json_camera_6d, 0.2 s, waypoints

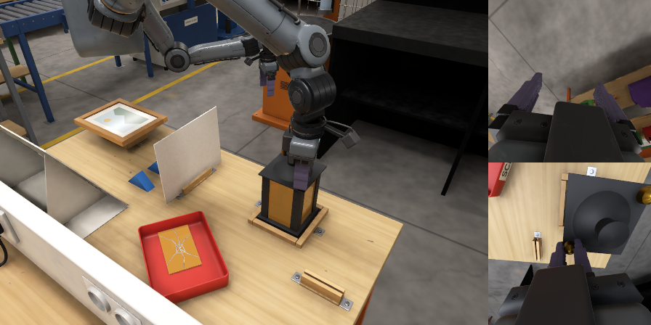R 125 38 809, 0 81 59, 31 -56 77, 19. L 96 -317 1582, 1 81 59, 25 57 -78, 94. Base. Camera 684, -1 -81 -59
{"right": {"position": [0.125, 0.038, 0.809], "rotation": [-0.951, -0.179, 0.250, 0.308, -0.564, 0.766], "gripper": 0.019}, "left": {"position": [0.096, -0.317, 1.582], "rotation": [0.969, -0.149, 0.195, 0.245, 0.572, -0.782], "gripper": 0.094}, "base": [0.000, 0.000, 0.000]}

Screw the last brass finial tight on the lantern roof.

{"right": {"position": [0.126, 0.037, 0.809], "rotation": [-0.701, -0.420, 0.577, 0.713, -0.418, 0.563], "gripper": 0.000}, "left": {"position": [0.097, -0.317, 1.583], "rotation": [0.969, -0.149, 0.195, 0.245, 0.573, -0.782], "gripper": 0.094}, "base": [0.000, 0.000, 0.000]}
